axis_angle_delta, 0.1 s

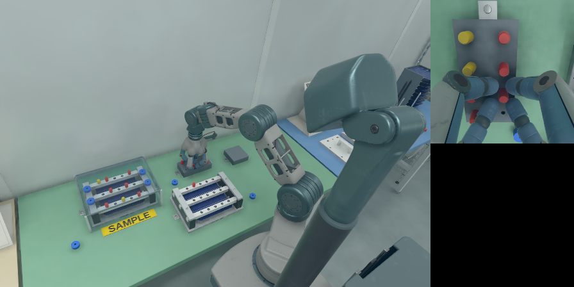R 610 3 49, 0 0 -100, -69 72 0, 20, tips 0 -20 158, 20 0 158, 0 20 158, -20 0 158. Base. Camera -150 453 921, 62 -45 -64, -52 -85 10

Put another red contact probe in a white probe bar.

position: 0.0 0.0 0.0; gripper: 1.0; thumb: 0.0 0.5 0.0; index: -0.5 0.0 0.0; middle: 0.0 -0.6 0.0; ring: 0.5 0.0 0.0
base: 0.0 0.0 0.0
